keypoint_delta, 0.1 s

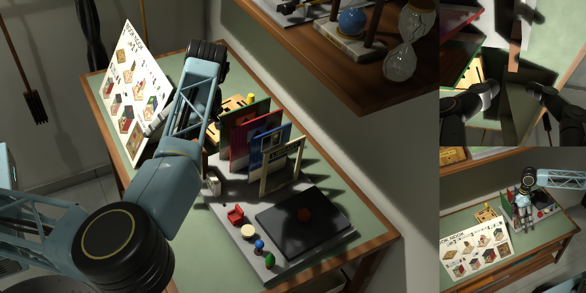R -65 775 834, -13 95 27, -84 4 -54, 37, tips 0 -31 176, 30 125 157, 0 29 178, -30 125 157. Base. Camera 973, 0 71 70, 100 0 0

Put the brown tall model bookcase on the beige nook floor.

R520526489479502492486494498t500500500i500500501m500501500r500499501 B500500500
